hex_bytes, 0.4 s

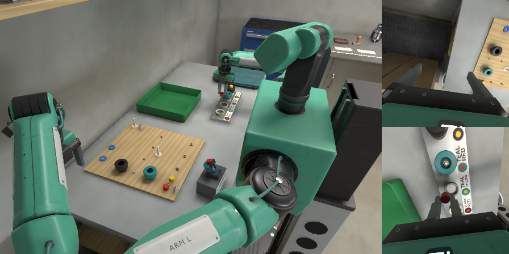R 194 657 1214, 1 100 -1, 91 -1 -41, 21. L -324 488 421, -1 100 0, 35 0 94, 110. Camera 767, 1 60 80, 100 -2 0

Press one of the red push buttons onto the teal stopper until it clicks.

B41898808800800800E817FF8057FE800800800000
